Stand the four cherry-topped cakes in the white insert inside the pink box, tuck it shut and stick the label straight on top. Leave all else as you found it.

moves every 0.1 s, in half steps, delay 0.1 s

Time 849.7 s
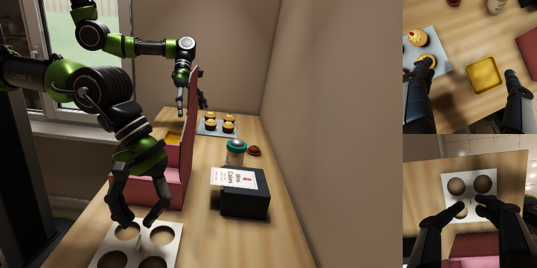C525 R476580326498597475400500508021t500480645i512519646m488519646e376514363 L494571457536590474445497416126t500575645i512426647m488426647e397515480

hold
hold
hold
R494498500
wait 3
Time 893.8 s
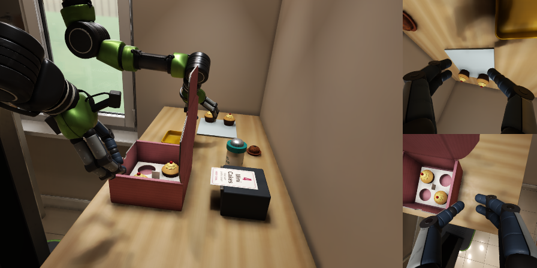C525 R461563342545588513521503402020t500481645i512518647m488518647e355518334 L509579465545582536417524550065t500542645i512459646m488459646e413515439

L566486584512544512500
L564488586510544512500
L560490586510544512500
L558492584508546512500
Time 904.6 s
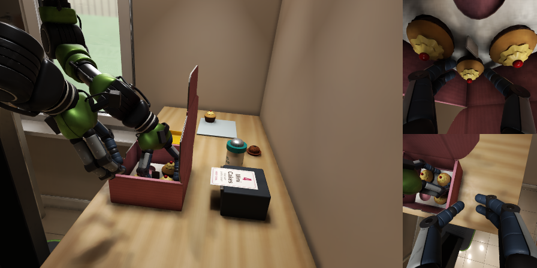C525 R461563342545588513521503402020t500481645i512518647m488518647e355518334 L481593373528590468576500565053t500535645i512465646m488465646e392518437

Li500497500
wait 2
L498472500
L498446500
L498428502502500502500t500501500
L496428506504500504500t500505500i500497500m500496500
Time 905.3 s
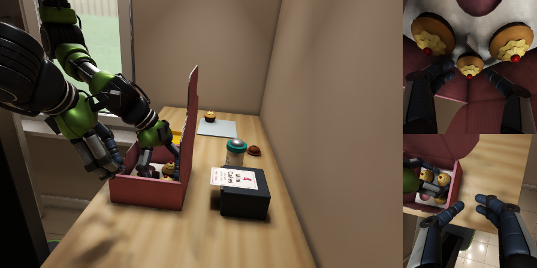C525 R461563342545588513521503402020t500481645i512518647m488518647e355518334 L481588373528590468576500565054t500535645i512464646m488465646e391518438

L492436524510500508500t500506501i500495501m500494501
L486444550516500512500
L482452582522500518500t500503500m500497500
L480460608524500522500
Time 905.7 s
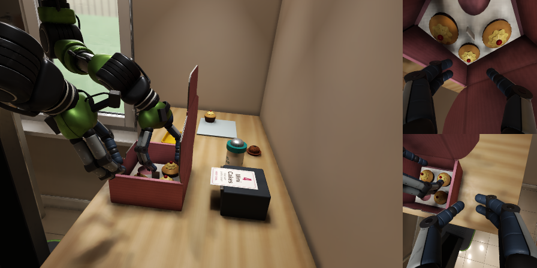C525 R461563342545588513521503402020t500481645i512518647m488518647e355518334 L479577381521595475576500565064t500541646i512460647m488460647e389518440

L484470626526500522500t500501500
L492480634526500522500
L508490634524500518500
L522496632520500516500
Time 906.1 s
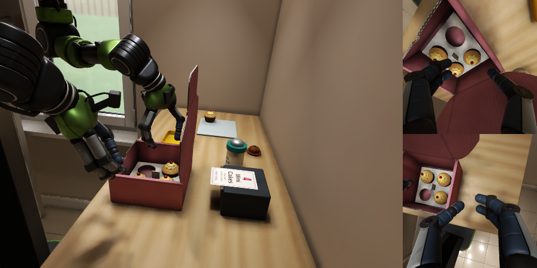C525 R461563342545588513521503402020t500481645i512518647m488518647e355518334 L477573400510599488576500565066t500542646i512459647m488459646e385518442

L536504632518500514500
L546508630516500512500
L552510628514500508500
L554510626512500508500
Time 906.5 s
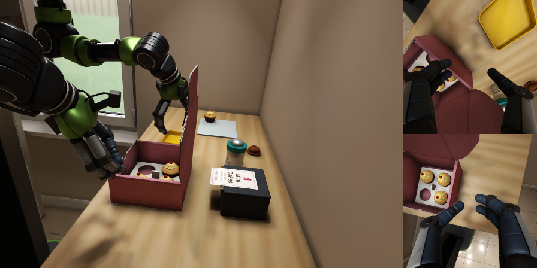C525 R461563342545588513521503402020t500481645i512518647m488518647e355518334 L483573423501600497576501565066t500542646i512459647m488459646e388518440

L554508626512500506500
L556506626512500506500
L554506628512500506500
L552504628512500506500
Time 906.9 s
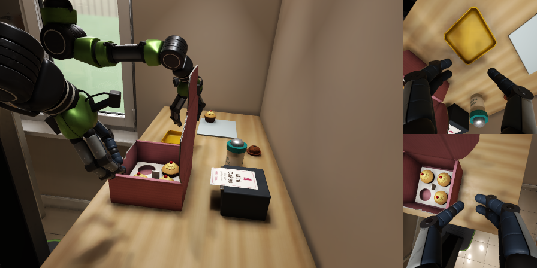C525 R461563342545588513521503402020t500481645i512518647m488518647e355518334 L494575447496600504576500565066t500542646i512459647m488459646e396518439

L550504630510500506500
L548502630510500506500
L546502630510500508500
L544502630512500508500
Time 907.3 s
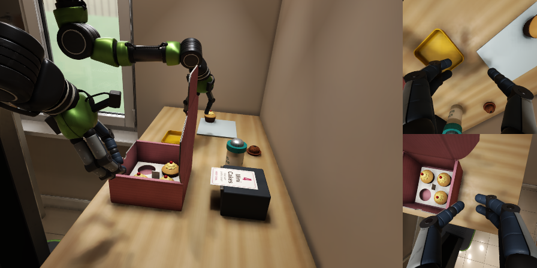C525 R461563342545588513521503402020t500481645i512518647m488518647e355518334 L502576467492599509576500565066t500542646i512459647m488459646e408516442

L542502630512500508500
L540504630512500508500
L538506624512500508500
L536510614512500508500
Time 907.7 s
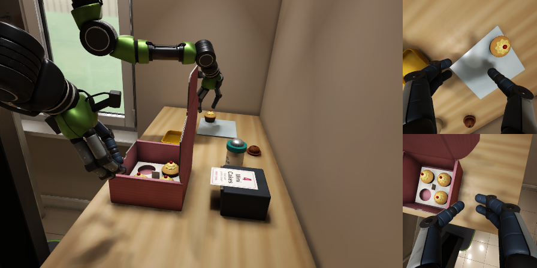C525 R461563342545588513521503402020t500481645i512518647m488518647e355518334 L510577493486598516576501565066t500542646i512459647m488459646e422512449

L526516590512500508500
L518518562510500508500
L508514532
hold
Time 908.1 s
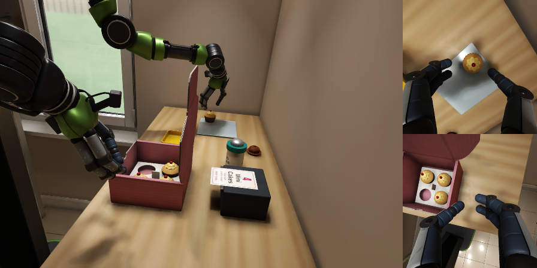C525 R462563342545588512521503402020t500481645i512518647m488518647e355518334 L514580505481596521576501565066t500542646i512459647m488459646e432507454

hold
hold
L496498498502500500500
hold
